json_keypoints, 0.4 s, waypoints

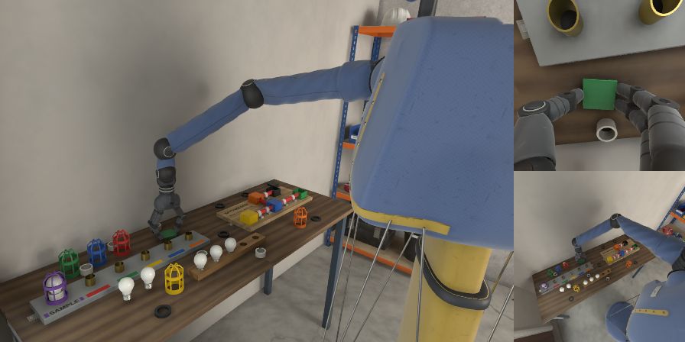R 869 -211 22, 0 0 -100, 62 79 0, 53, tips 0 -38 176, 15 37 178, -15 37 178. Base. Camera 239 964 744, 21 -92 -32, -97 -23 5
{"arm": {"points": [868.1, -210.0, 142.2, 846.2, -239.4, 22.2, 891.2, -181.7, 22.2], "thumb": [0.0, -38.3, 176.4], "index": [15.2, 37.3, 177.6], "middle": [-15.2, 37.3, 177.8]}, "base": [0.0, 0.0, 0.000]}

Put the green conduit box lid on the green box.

{"arm": {"points": [859.7, -219.3, 191.0, 842.2, -243.0, 71.0, 878.4, -196.7, 71.0], "thumb": [0.0, -30.7, 175.1], "index": [15.2, 31.2, 176.7], "middle": [-15.2, 31.4, 176.9]}}
